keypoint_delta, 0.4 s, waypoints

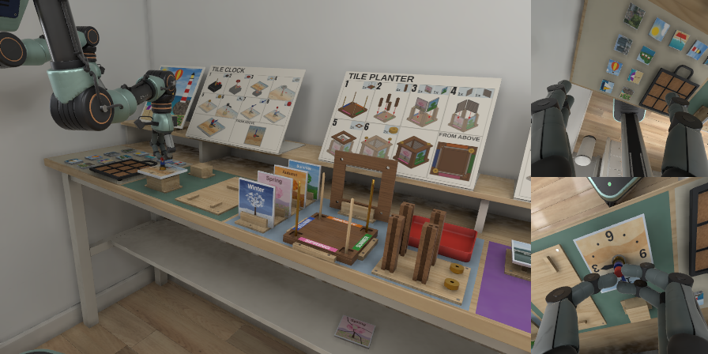R -307 296 1070, 0 100 0, -65 0 76, 1, tips 0 -12 130, 12 10 131, -12 4 129. L -656 162 1366, 0 100 0, 96 0 -26, 126, tips 0 75 145, 12 -74 147, -12 -74 147. Base. Camera 1207, 1 31 95, 100 -4 0

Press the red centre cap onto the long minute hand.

R500503499497500504503500497t500505497i500493497m500500500 L500500500 B500500500
